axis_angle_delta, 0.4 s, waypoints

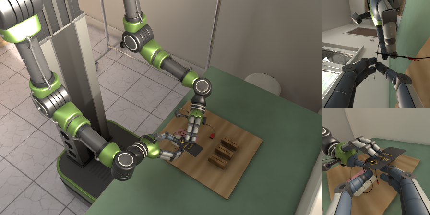R 509 -40 911, 61 72 -33, 75 -66 -5, 14, tips 0 -16 145, 12 15 146, -12 15 146. L 536 -10 935, 35 -93 15, 2 -15 -99, 0, tips 0 6 145, 12 -7 146, -12 -7 146. Base. Camera 786 -572 1865, -35 52 -78, 82 58 1

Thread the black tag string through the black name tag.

right position: 0.1 0.1 0.0; gripper: 0.8; thumb: 0.0 0.4 0.0; index: 0.0 -0.4 0.0; middle: 0.0 -0.3 0.0
left position: 0.0 0.0 0.0; gripper: 0.1; thumb: 0.0 -1.2 -0.6; index: 0.0 1.0 -0.5; middle: 0.0 0.9 -0.4
base: 0.0 0.0 0.0
